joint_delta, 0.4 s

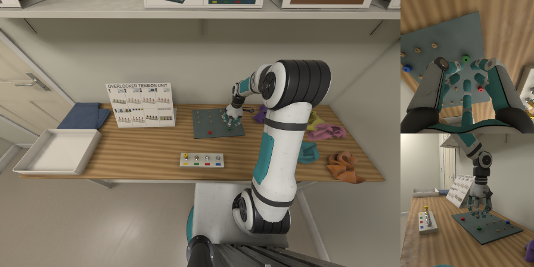R joints -1 30 104 0 46 -119, 587 11 97, 0 0 -100, -49 87 1, 32, tips 0 -24 146, 23 -8 146, 14 19 147, -14 20 147, -23 -8 146. Torso joints 668. Camera 14 190 782, 56 3 -83, 5 -100 0

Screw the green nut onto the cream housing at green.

R504513494500492450500t500500500i500500500m500500500r500500500l500500500
